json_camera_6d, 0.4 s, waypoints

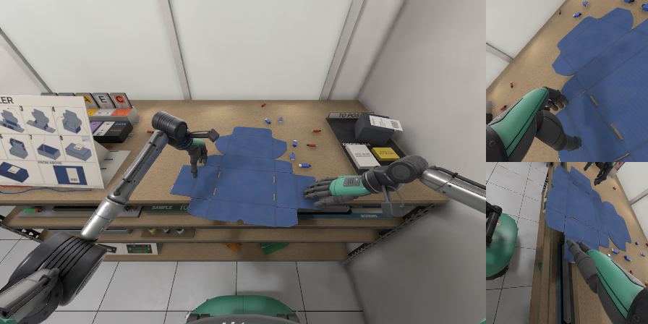R 297 146 547, 19 74 64, -84 -22 50, 29, tips 56 104 75, 27 144 97, 5 152 103, -18 145 97, -40 123 85. L -154 16 620, -3 83 56, -13 56 -82, 70, tips 15 -4 125, 21 -89 126, 4 -89 126, -12 -90 122, -28 -91 108. Base. Head 0 42. Camera 1335, 0 -68 -73
{"right": {"position": [0.297, 0.146, 0.547], "rotation": [-0.515, 0.633, -0.579, -0.836, -0.219, 0.504], "gripper": 0.029, "thumb": [0.056, 0.104, 0.075], "index": [0.027, 0.144, 0.097], "middle": [0.005, 0.152, 0.103], "ring": [-0.018, 0.145, 0.097], "little": [-0.040, 0.123, 0.085]}, "left": {"position": [-0.154, 0.016, 0.620], "rotation": [0.991, 0.096, -0.093, -0.131, 0.555, -0.821], "gripper": 0.070, "thumb": [0.015, -0.004, 0.125], "index": [0.021, -0.089, 0.126], "middle": [0.004, -0.089, 0.126], "ring": [-0.012, -0.090, 0.122], "little": [-0.028, -0.091, 0.108]}, "base": [0.000, 0.000, 0.000], "head": [0.001, 0.733]}

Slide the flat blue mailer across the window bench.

{"right": {"position": [0.297, 0.151, 0.548], "rotation": [-0.505, 0.630, -0.590, -0.835, -0.185, 0.518], "gripper": 0.027, "thumb": [0.055, 0.103, 0.075], "index": [0.027, 0.144, 0.097], "middle": [0.009, 0.147, 0.108], "ring": [-0.018, 0.145, 0.098], "little": [-0.040, 0.122, 0.086]}, "left": {"position": [-0.191, 0.008, 0.657], "rotation": [0.992, 0.091, -0.084, -0.120, 0.540, -0.833], "gripper": 0.070, "thumb": [0.015, -0.004, 0.125], "index": [0.020, -0.088, 0.126], "middle": [0.004, -0.089, 0.125], "ring": [-0.012, -0.090, 0.122], "little": [-0.028, -0.091, 0.109]}, "base": [0.000, 0.000, 0.000], "head": [0.001, 0.733]}
